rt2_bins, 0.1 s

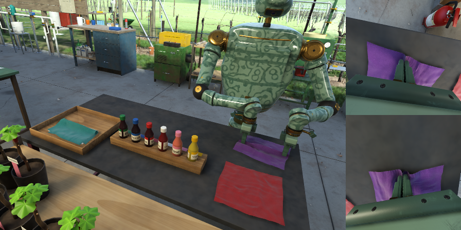R 328 4 19, 0 1 -100, -99 15 1, 2. L 361 205 19, 0 0 -100, 99 -15 0, 2. Base. Camera 1352 -101 666, -84 -25 -48, -31 95 5

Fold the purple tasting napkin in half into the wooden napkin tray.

0 128 128 133 128 128 128 255 128 128 133 128 128 128 255 128 128 128
